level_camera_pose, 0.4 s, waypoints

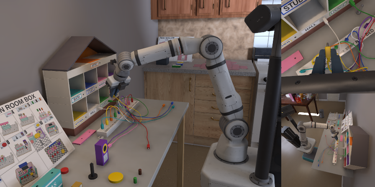R -152 386 1197, -35 83 44, 77 -1 63, 11. Base. Camera 562, -1 31 95, 100 3 0
R462596549465583544577499563011 B500500500

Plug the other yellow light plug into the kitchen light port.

R440609541451582529552500586000
